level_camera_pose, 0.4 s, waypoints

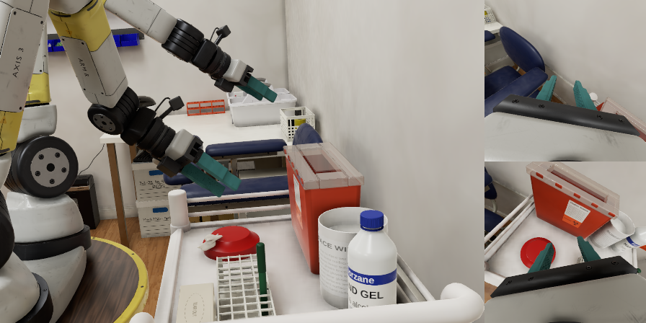R -56 313 960, 73 67 13, 52 -42 -74, 57. L 44 183 1271, 69 58 45, 55 0 -84, 42. Camera 1341, -2 27 96, 100 7 0
R486578490573567513552458426057 L511546568569558545555500416042

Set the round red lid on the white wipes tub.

R464594498560580497547462420052 L511546568569558545554500416042
